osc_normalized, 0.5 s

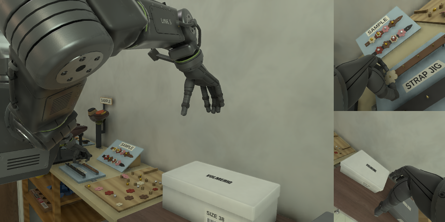R 372 -371 419, 0 0 -100, 100 0 0, 81, tips 13 -10 103, 18 89 104, 3 90 105, -11 90 102, -24 88 86. L 475 510 26, 0 -13 -99, -100 3 0, 21, tips 14 -15 90, 14 -62 92, 5 -37 61, -8 -34 54, -18 -33 49. Base. Camera -104 -767 494, 68 72 -13, 73 -68 2

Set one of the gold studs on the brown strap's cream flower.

[0.000, 0.000, 0.000, 0.000, 0.000, 0.000, -1.00, 0.000, 0.000, 0.000, 0.000, 0.000, 0.000, 0.000, 0.000, 0.000, 0.000, 0.000, 0.000, 0.000, 0.000, 0.000, -0.001, 0.002, 0.060, 0.000, 0.000, 0.000, 0.35, 0.000, 0.000, 0.000, -0.003, -0.011, -0.003, 0.000, 0.000, 0.000, 0.000, 0.001, 0.007, -0.001, 0.000, 0.006, 0.000, 0.000, 0.000]
